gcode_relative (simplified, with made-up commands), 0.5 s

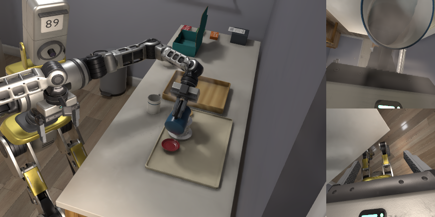R 317 -126 272, 0 0 -100, 0 -100 0, 110. L 443 318 191, 29 -74 -61, 93 36 0, 14. Base. Camera 1074 -564 1005, -50 63 -59, 73 68 10

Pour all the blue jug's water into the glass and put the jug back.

T2 G91 G1 X-2.7 Y8.8 Z10.3 A-6.2 B-2.4 C0.1 S0.0
